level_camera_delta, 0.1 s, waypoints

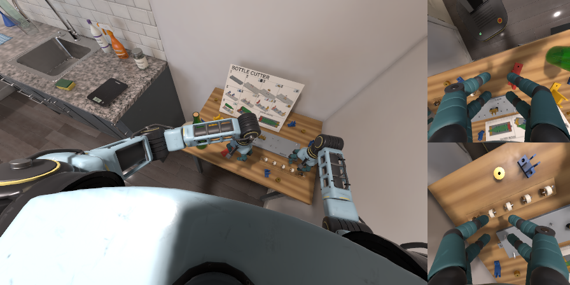R 425 699 231, 0 100 -1, -68 1 73, 31, tips 19 -24 131, 19 23 131, -19 23 131, -19 -23 131. L 109 605 250, 0 100 1, -73 -1 68, 26, tips 18 21 131, 19 -21 131, -19 -21 131, -19 20 131. Base. Camera 804, 0 90 45, 100 0 0

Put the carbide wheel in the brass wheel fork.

R540525489500473500501t500500500i500501500m500500500r500500500 L499500500501500499500t500500500i500500500m500499500r500500500 B500500500
